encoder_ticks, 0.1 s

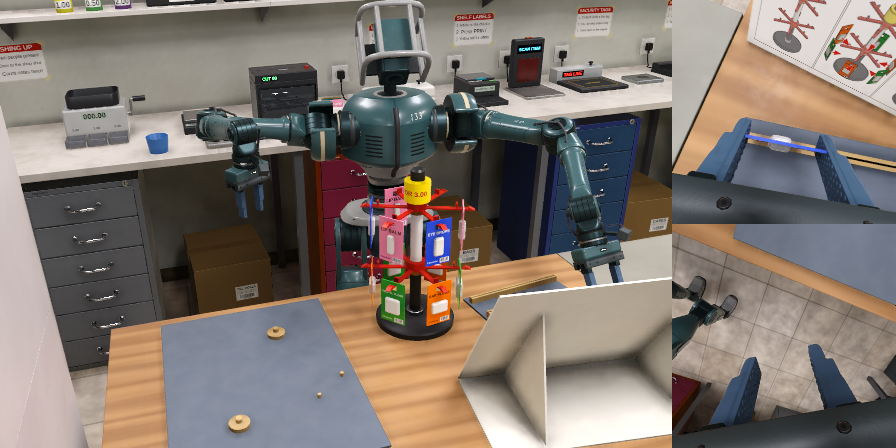R joints 142 79 -128 106 -77 100 161, 379 -422 248, -1 1 -100, 70 -72 -1, 46. L joints 97 42 -120 59 -94 45 -137, 678 410 97, 50 16 -85, 30 -95 0, 62. Torso joints 488. Base. Camera 1918 -321 907, -90 7 -42, 9 100 -3
3665,2948,588,3256,1168,3191,3877,46,3148,2525,680,2725,973,2561,490,62,488,0,0,2048

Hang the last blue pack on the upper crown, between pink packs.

3666,2949,588,3257,1168,3191,3877,46,3164,2530,683,2734,975,2576,487,61,488,0,0,2048
